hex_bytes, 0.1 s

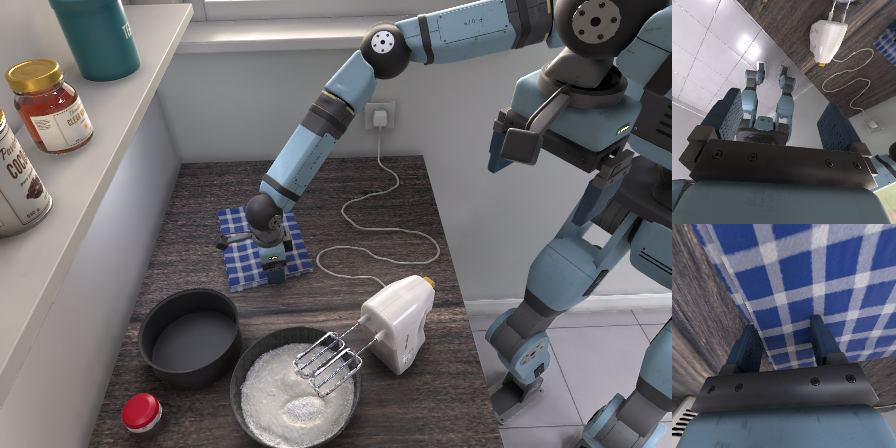R -159 826 712, 0 100 3, -27 -3 96, 60. L 210 312 381, 0 100 0, -59 0 81, 94. Camera 842, -1 70 72, 100 2 0

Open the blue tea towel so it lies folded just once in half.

7F772E7FA80780880F5C9800800800800800800000
